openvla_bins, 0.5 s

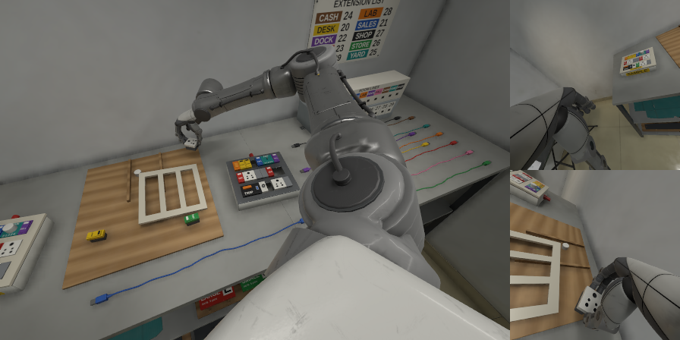R -251 -114 860, 0 69 72, -96 -21 20, 41, tips 14 21 134, 26 77 135, 7 78 135, -11 46 60. L -621 454 21, 0 70 72, 79 44 -42, 104, tips 9 10 133, 25 -112 135, 6 -113 135, -11 -113 131. Base. Head -52 46. Camera 641, 0 -69 -72

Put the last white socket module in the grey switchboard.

212 141 101 129 166 168 64 128 128 128 128 128 128 128 128 128 128 128 128 128 128 128 128 128 128 255 128 128 128 128 128 128 128 128 128 128 128 128 128 128 128 128 128
